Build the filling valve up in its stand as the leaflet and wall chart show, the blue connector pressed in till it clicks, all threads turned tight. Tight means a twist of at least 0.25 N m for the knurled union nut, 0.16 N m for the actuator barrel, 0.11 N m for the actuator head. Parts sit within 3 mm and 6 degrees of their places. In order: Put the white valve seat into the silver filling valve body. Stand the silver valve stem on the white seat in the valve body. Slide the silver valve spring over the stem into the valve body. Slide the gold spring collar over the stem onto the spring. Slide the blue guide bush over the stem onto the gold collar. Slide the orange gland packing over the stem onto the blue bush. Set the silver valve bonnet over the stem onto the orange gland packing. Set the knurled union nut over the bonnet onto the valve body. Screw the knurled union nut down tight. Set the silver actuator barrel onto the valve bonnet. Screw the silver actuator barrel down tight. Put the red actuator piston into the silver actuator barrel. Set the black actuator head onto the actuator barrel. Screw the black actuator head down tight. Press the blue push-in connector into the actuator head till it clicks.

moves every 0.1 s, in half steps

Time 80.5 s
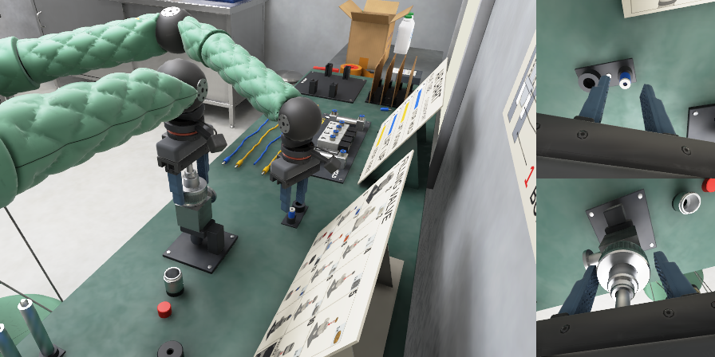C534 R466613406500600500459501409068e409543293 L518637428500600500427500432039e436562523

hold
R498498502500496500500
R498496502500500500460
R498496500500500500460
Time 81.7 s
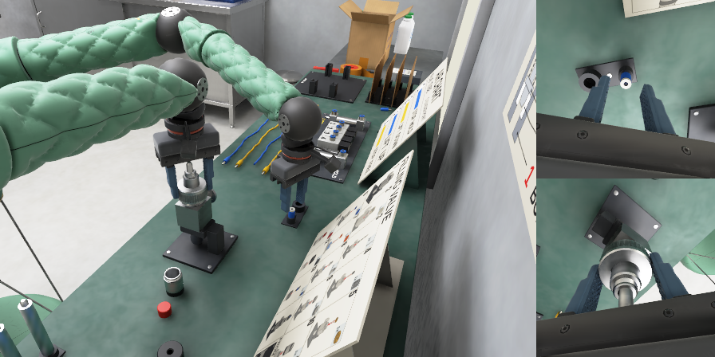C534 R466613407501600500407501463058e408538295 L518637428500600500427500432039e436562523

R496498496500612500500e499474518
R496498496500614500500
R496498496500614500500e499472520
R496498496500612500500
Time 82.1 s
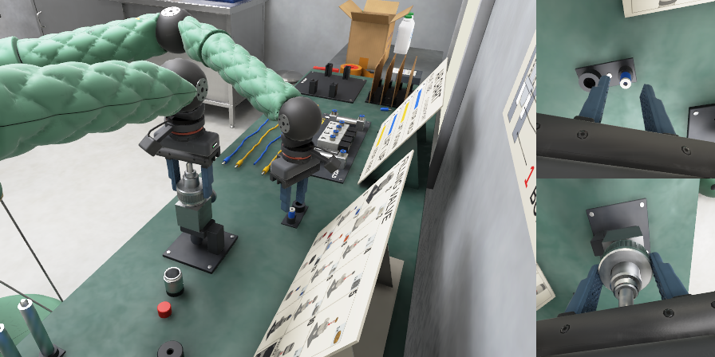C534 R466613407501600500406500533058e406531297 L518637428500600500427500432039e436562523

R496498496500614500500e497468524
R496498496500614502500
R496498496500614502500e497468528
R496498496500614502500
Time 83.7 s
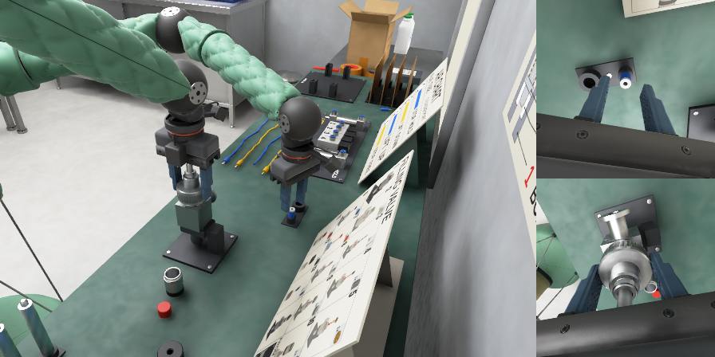C534 R466614407500600501587500451058e391491327 L518637428500600500427500432039e436562523

R496498496498528500500
hold
hold
R496496498498502500510
hold
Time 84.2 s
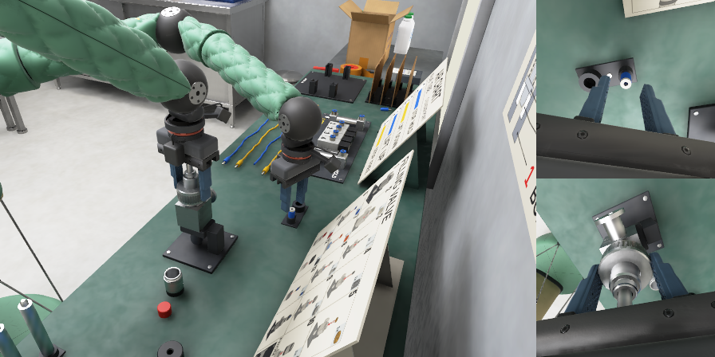C534 R466614407500600501585500447058e390490330 L518637428500600500427500432039e436562523

hold
hold
R498498498500492500500
R498498500500454500500
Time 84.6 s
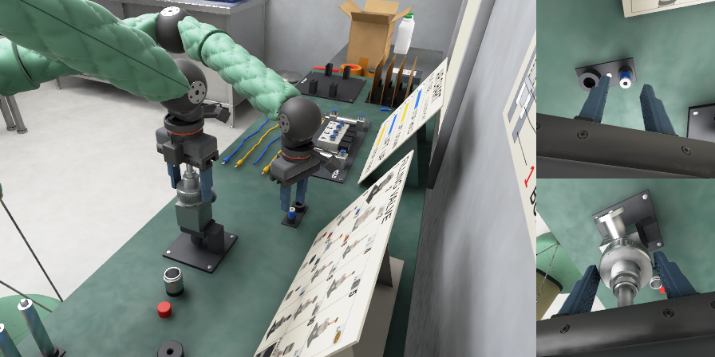C534 R465614406500600500585500448068e390490329 L518637428500600500427500432039e436562523

R498498500500412500500
R500498498500392500500
R500498498500386500500
R498498500500388500500
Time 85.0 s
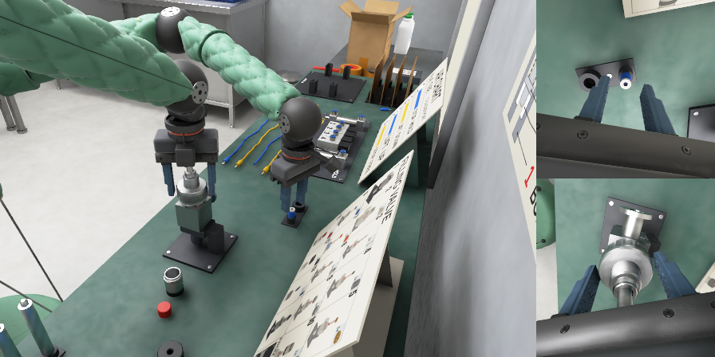C534 R466614406500600500598500518068e395500317 L518637428500600500427500432039e436562523

R496498500500388500500
R496498500500388498500e532562464
R498496502500388498500
R498496502500390500500
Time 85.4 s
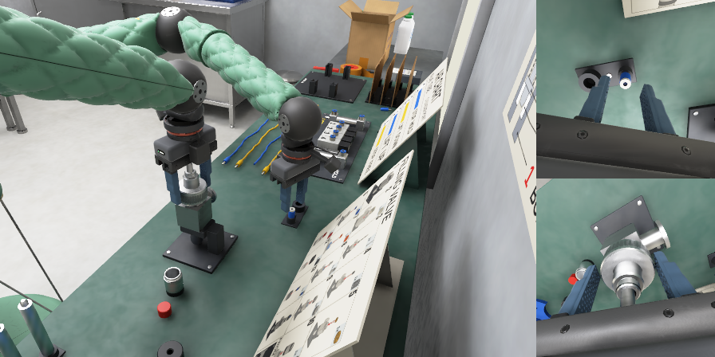C534 R465614406501600500562500579068e399511308 L518637428500600500427500432039e436562523

R498498500500388500500e529560475
R498498500500388500500
R498498502500388500500
R498498502500386500500e527556485
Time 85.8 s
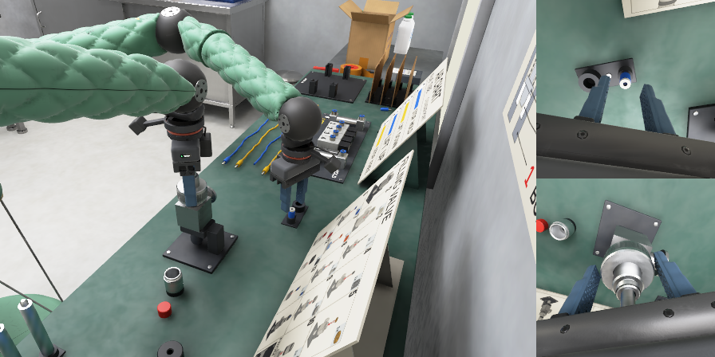C534 R465614406500600500474500597068e403522302 L518637428500600500427500432039e436562523

R498498500500386500500
R496498502500388500500e524548493
R498498500500388500500
R498496500500388500500e520546493
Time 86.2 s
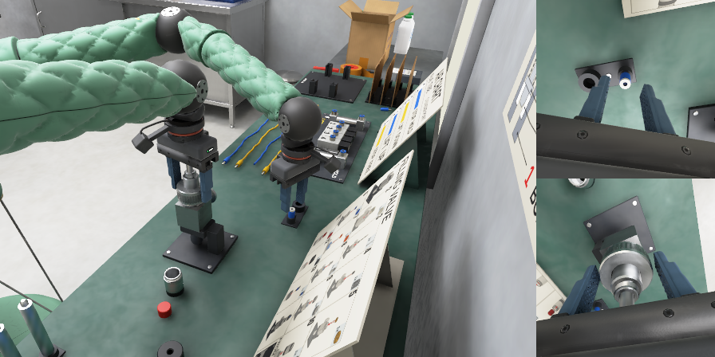C534 R465614406500600500411500546068e406531298 L518637428500600500427500432039e436562523

R498498500500386500500
R498496502500388500500e520544495
R498498502500390500500
R498496502500386498500e518540497
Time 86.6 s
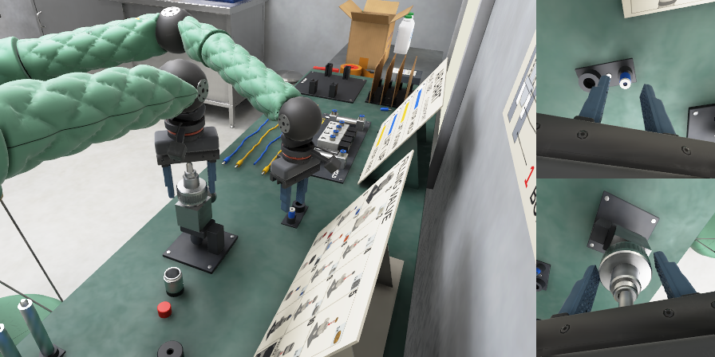C534 R466614406500600500406500465068e408538295 L518637428500600500427500432039e436562523

R498500502500394500500
R498498500500432500500
hold
hold
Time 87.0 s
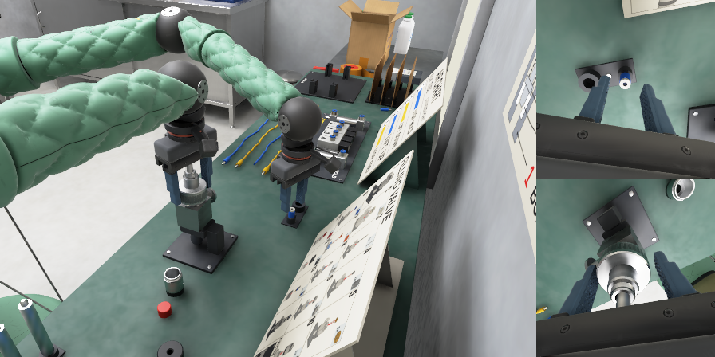C534 R466614406500600500435500424068e409543293 L518637428500600500427500432039e436562523

R496496504500500500460
R498496504500500500460
R498496502500500500460
R496496498498500500460
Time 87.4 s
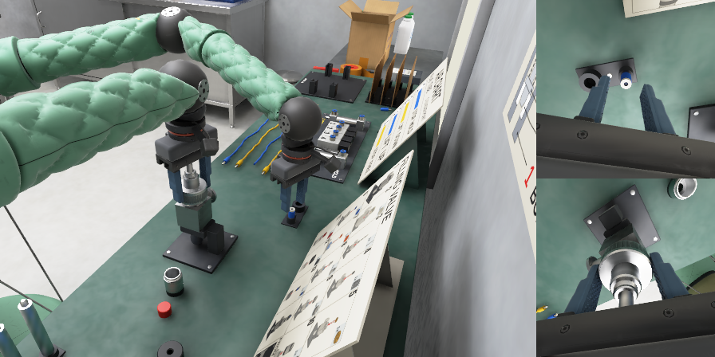C534 R466614407500600500435500424059e409543294 L518637428500600500427500432039e436562524

R496496498498508500490
R496496498500546500490e503492510
R496496498500588500490
R496496498500608500500e499476514
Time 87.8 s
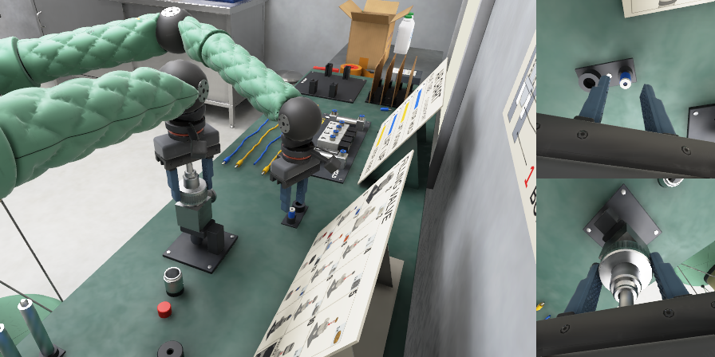C534 R466614407500600500415500447059e409540295 L518637428500600500427500432039e436562524

R496496498500614500500
R496496498500612500500e499474518
R496496498500612500500
R496496498500612500500e499472520
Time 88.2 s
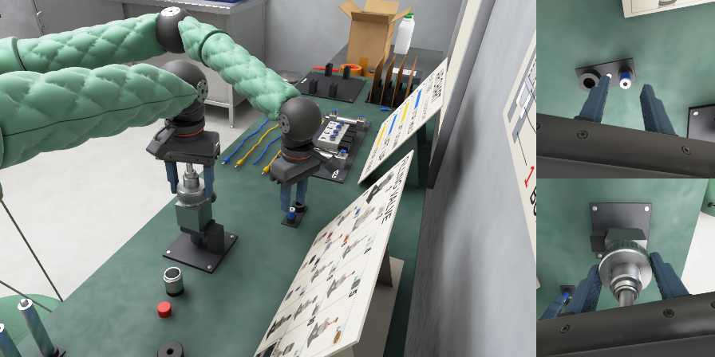C534 R466614407501600501403500526059e406533297 L518637428500600500427500432039e436562523

R496496498500614500500
R496496498500614502500e497468526
R496496498500614502500
R496496498500612502500
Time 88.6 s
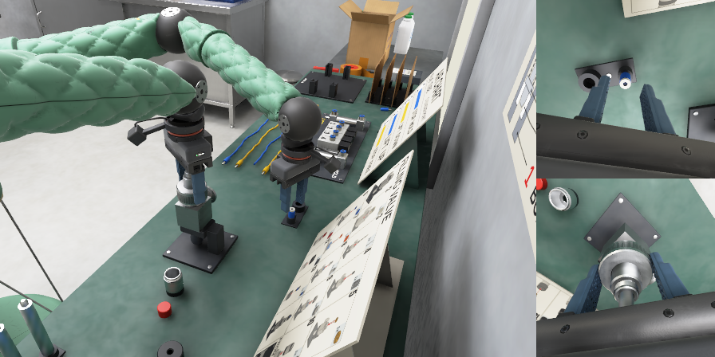C534 R466614407501600501453500588059e404525300 L518637428500600500427500432039e436562523

R496496498500614502500e498466530
R496496498500612502500
R498496498500612500500
R498496496500612500500e496464536
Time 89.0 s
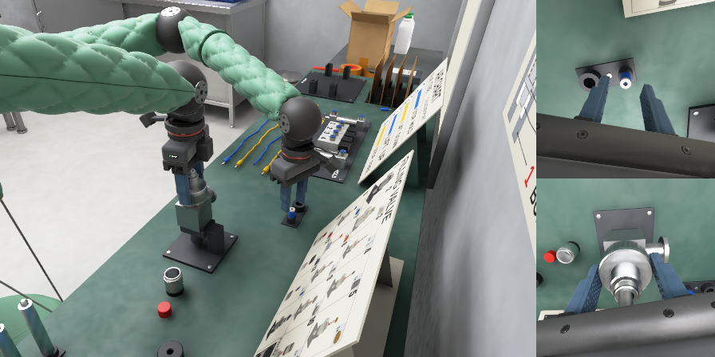C534 R466614407501600501533499595059e401515306 L518637428500600500427500432039e436562523

R498496496500612500500
R498496496500612500500
R496496496498612500500e493458550
R496496496498612500500
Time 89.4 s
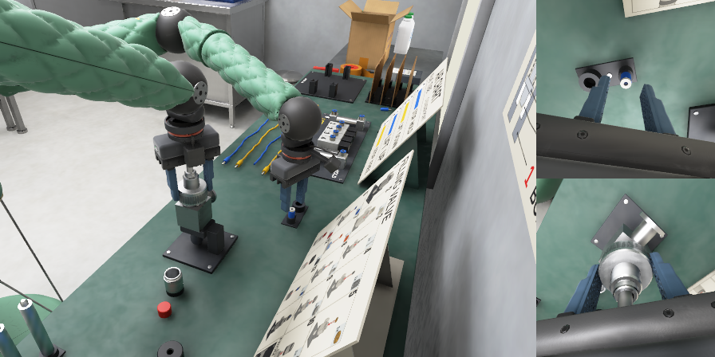C534 R466614407501600501591499542059e397505313 L518637428500600500427500432039e436562523

R496496496500614500500e489454561
R496496496500614500500
R496496498500608500500
R496496500500572500500
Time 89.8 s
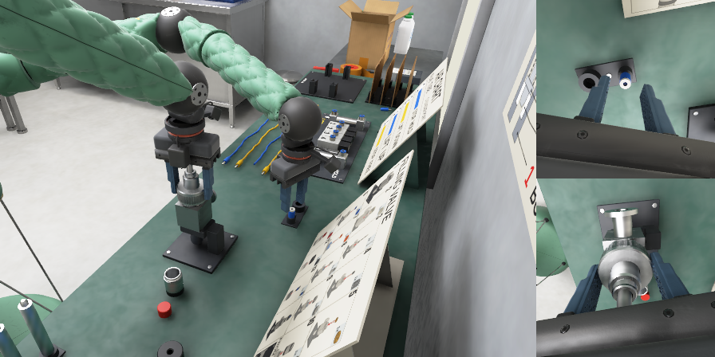C534 R466614406500600500597500474059e392494324 L518637428500600500427500432039e436562523

hold
hold
hold
R498496498500502500514
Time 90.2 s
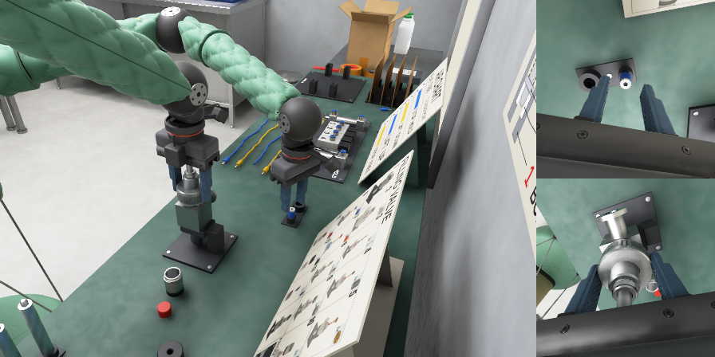C534 R466614406500600500589500454058e391492327 L518637428500600500427500432039e436562523

hold
hold
hold
R498494500
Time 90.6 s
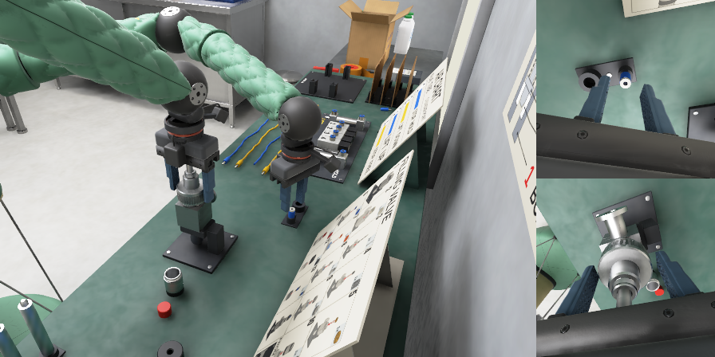C534 R465614406500600500588500453072e391492327 L518637428500600500427500432039e436562523

R498472500
R498446500
R496420500
R496410500
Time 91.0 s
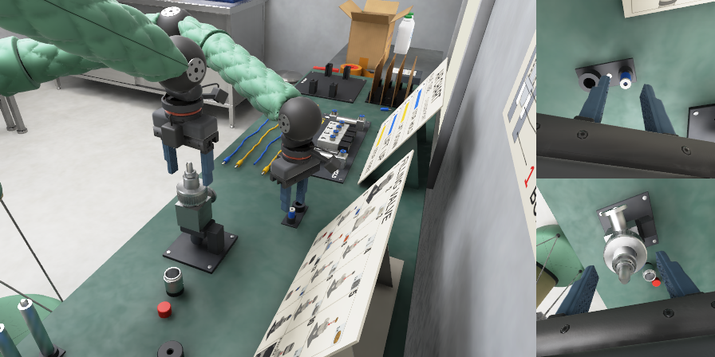C534 R465604406500600500588500453072e387489325 L518637428500600500427500432039e436562523

R496426500500498500500
R498450496500494500500
R497482488500484500500
R495504482500476500482
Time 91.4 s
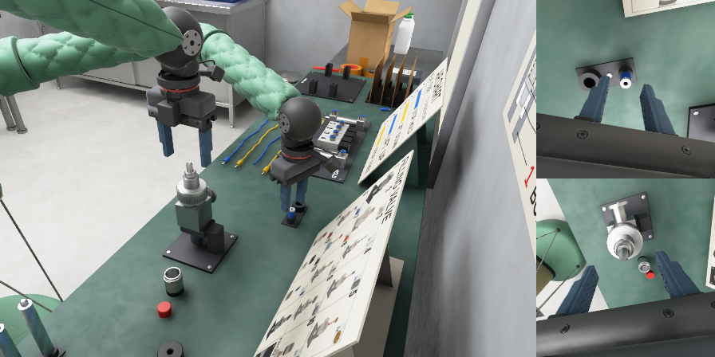C534 R465594405500600500592500460072e383487322 L518637428500600500427500432039e436562523

R493518476500468500500
R493526472500464500500
R493528472500464500500
R491528472500462500500e532554454
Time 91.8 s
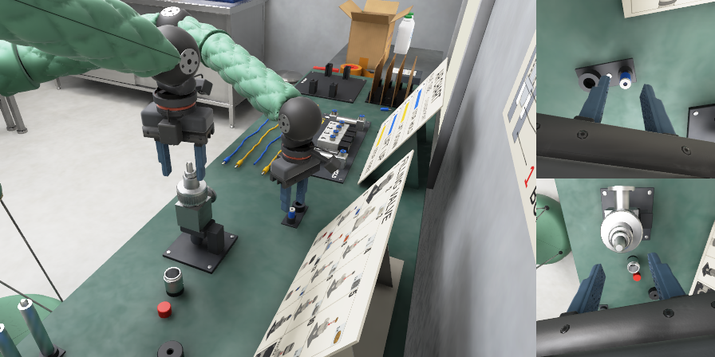C534 R464600399500600500599500486054e385492314 L518637428500600500427500432039e436562523

R491530472500462500500e541580434
R493532472500462498500e542594426
R492534470500462500500e539590434
R493532472500462500500e535588442
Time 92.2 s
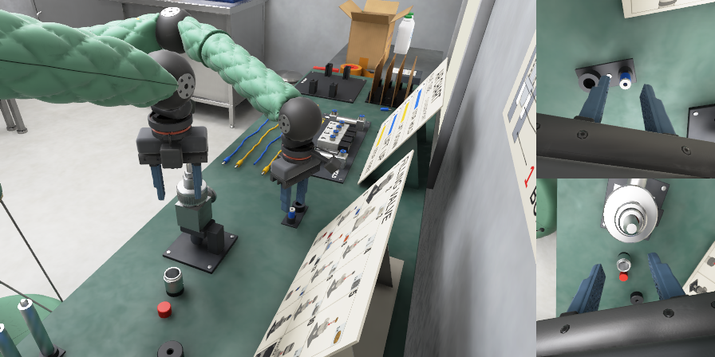C534 R463607393500600500599500514054e390508299 L518637427500600500427500432039e436562523

R493530474500464500500e528572455
R493532474500464500500e518554469
R491534474500462500500
R491536474498462500500
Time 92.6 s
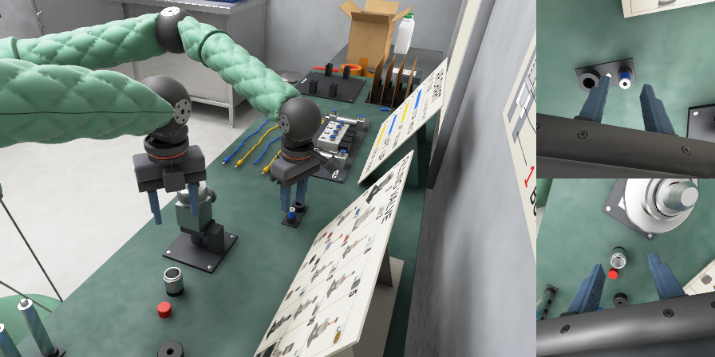C534 R461615387500600500591500541054e391519289 L518637428500600500427500432039e436562523

R493534474498462498500
R493536474500462500500
R493538472500462500500
R493540474500464500500
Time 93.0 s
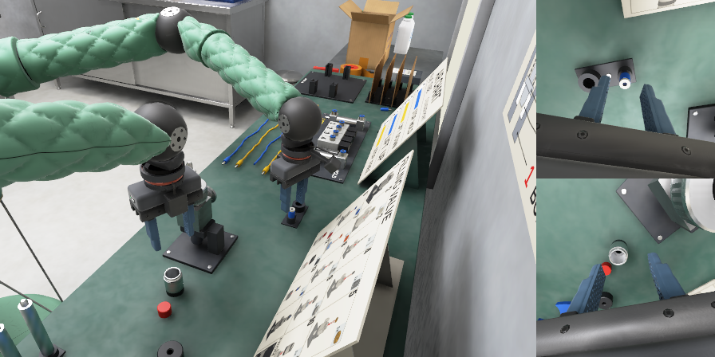C534 R460624381500600500576500564054e391526283 L518637427500600500427500432039e436562523

R493542474500464500500
R493542476500464500500
R493540482500474500500
R495534490500482498500e516538493
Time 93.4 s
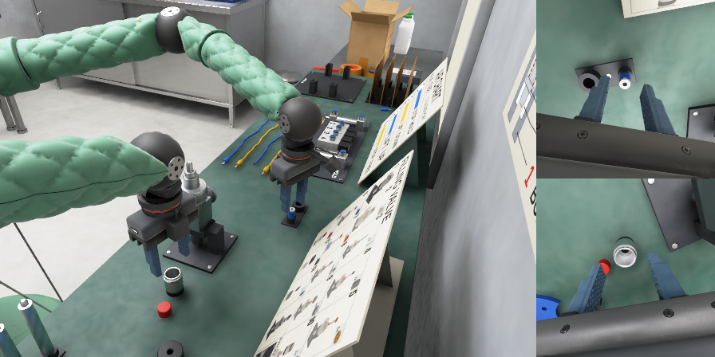C534 R459633376500600500560500580054e391534278 L518637427500600500427500432039e436562523

R498520496e516532497
hold
R498496502500500500500
hold
R498498502
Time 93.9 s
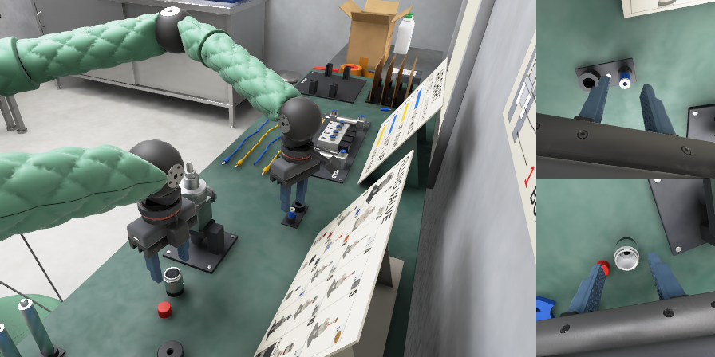C534 R459635376500600500558499582054e392537277 L518637428500600500427500432039e436562524

R500510502
R500524504
R500532504
R498534502
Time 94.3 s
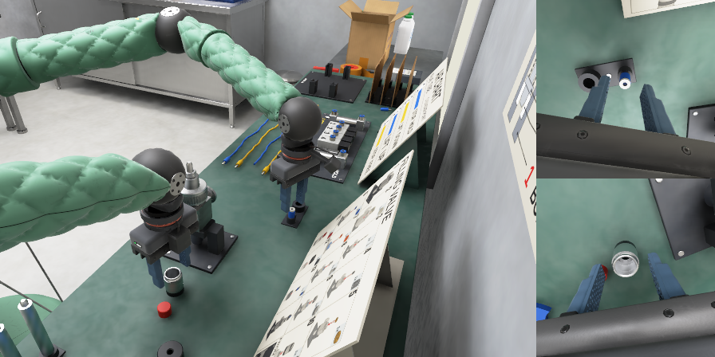C534 R460639376500600500558499581054e394539277 L518637427500600500427500432039e436562523

R498530502
R496526502
R498512502
hold
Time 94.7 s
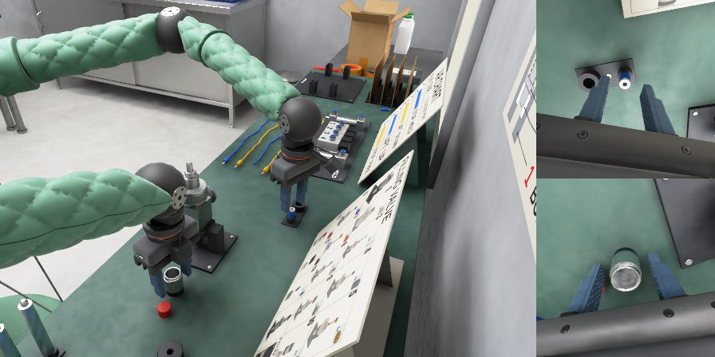C534 R459645376500600500558499581054e395541278 L518637427500600500427500432039e436562523

hold
R498496500500500500460
R498496500500500500460
R498496502498500500460
R498498502498500500460
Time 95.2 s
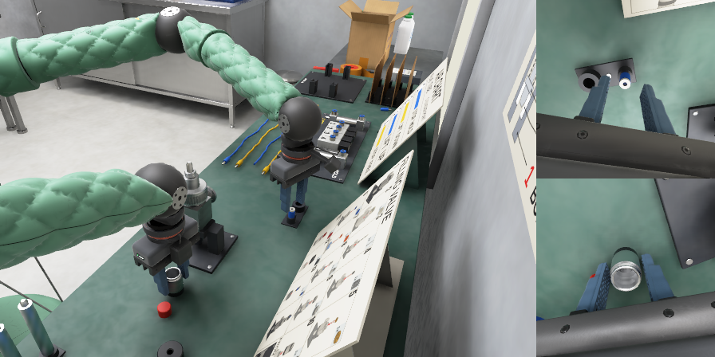C534 R459645376500600500558500581033e395541278 L518637427500600500427500432039e436562523

R498498502500500500467
hold
R498484502
R498462502500498500500
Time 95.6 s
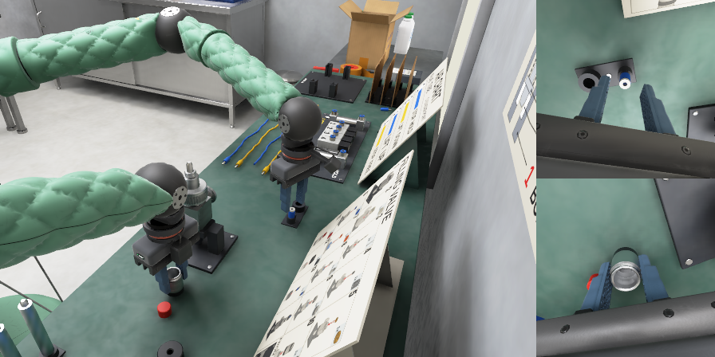C534 R459645376500600500558500581033e395541278 L518637427500600500427500432039e436562523

R500436508500490500500e496478508
R501414516500480500500
R501408524498470500500
R503412528500466500500
